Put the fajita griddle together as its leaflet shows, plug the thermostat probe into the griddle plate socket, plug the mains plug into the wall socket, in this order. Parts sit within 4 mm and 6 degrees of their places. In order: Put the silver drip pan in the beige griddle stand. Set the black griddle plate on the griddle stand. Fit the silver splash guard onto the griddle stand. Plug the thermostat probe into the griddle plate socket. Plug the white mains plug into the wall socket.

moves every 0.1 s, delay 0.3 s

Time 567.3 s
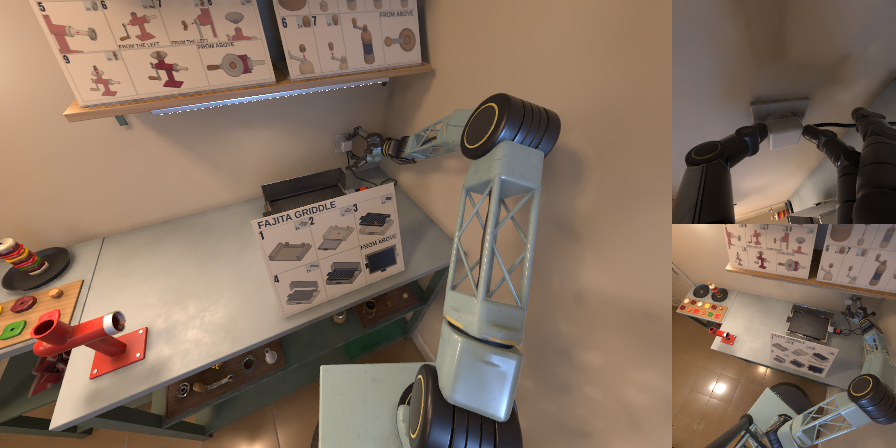C546 R516633498427526563516596479044t500467675i530599674m500535678r470598674e577553357

R501501498t500494500i500505495m500508500r500505496
R503501490501501500500t500496500i500503497r500504497e500493494
R506501481t500499500i500504496m500500501r500505496
R507502474502503501500t500501500i500503497m500498500r500504496
R506507474502503501500i500503497
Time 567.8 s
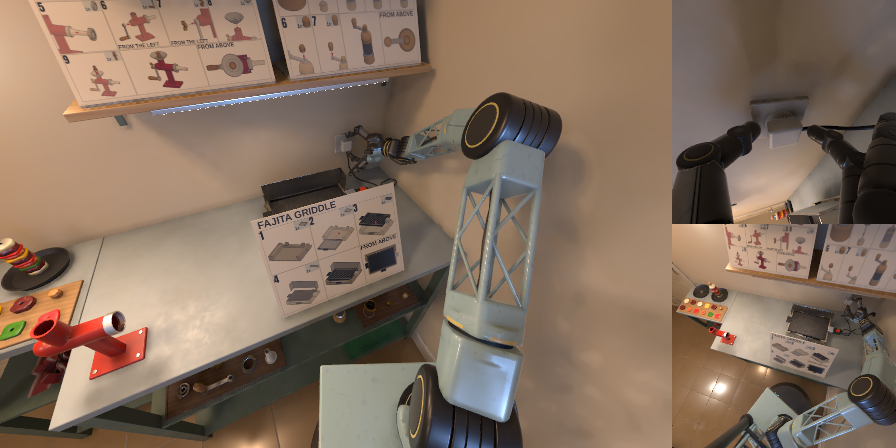C546 R516633497427526563516596478064t500456676i530621660m500543678r470620661e577552357

R501518481502504501500r500502498
R495524491502504502500i500503497
R492522502502503501500
R493511509i500503497
R494502511i500503497
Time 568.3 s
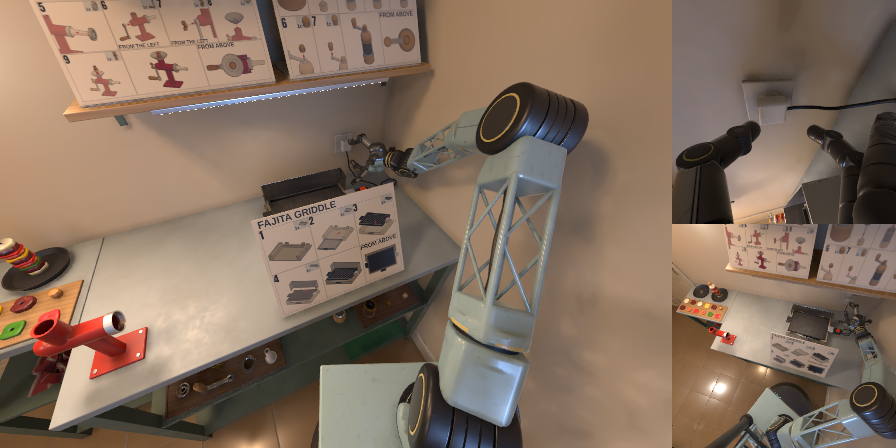C546 R518637487430523568514597481063t500456676i530620661m500542678r470624657e580547352

R495500511i500506495
R495500512
R493502515t500498501i500507493
R493503516i500503497
R492503518t500498502i500502498
